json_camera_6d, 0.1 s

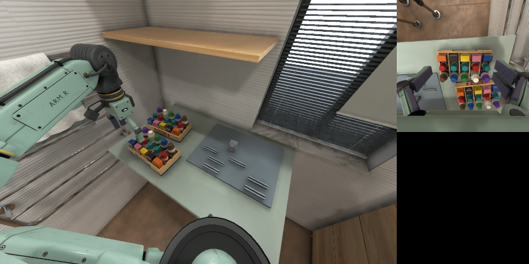R -250 5 490, 0 73 69, -80 -41 43, 120. Base. Camera 546, 0 -72 -69
{"arm": {"position": [-0.250, 0.005, 0.490], "rotation": [-0.593, 0.553, -0.584, -0.805, -0.410, 0.429], "gripper": 0.120}, "base": [0.000, 0.000, 0.000]}

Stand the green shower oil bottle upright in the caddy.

{"done": true}
